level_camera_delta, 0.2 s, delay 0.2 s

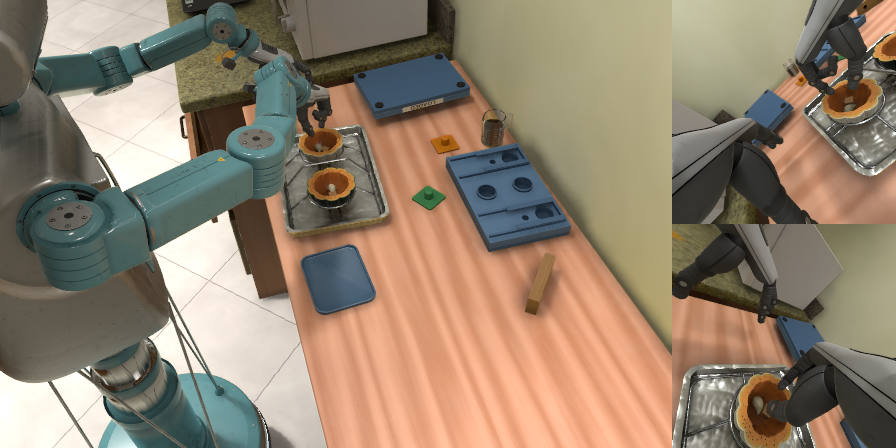R -123 871 1127, 0 100 0, 61 0 80, 10, tips 15 30 125, 15 65 126, 6 43 73. L -205 868 1264, 0 100 0, -98 0 -18, 96, tips 15 17 120, 21 -108 123, 4 -111 123. Base. Camera 969, -6 72 69, 100 9 0

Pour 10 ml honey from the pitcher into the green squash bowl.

R500496500500500500499t500500500i500499500m500500501 L500500500t501500500i500497498m500500500 B500501499
